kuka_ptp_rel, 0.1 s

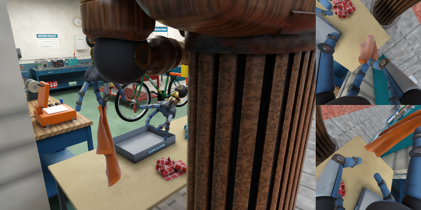R joints 82 70 -112 113 116 -53 14, 519 -202 327, 0 82 -57, 100 0 0, 60, tips 0 -40 179, 146 0 157, 0 40 179, -146 0 158. L joints -76 87 82 120 -92 -98 -45, 554 67 517, -1 0 -100, -100 1 1, 0, tips 0 8 178, 116 0 177, 0 -11 179, -116 0 177. Torso joints 580. Base. Camera -329 498 789, 72 -63 -29, -66 -75 -3

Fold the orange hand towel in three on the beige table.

R: GRIP(59.6)
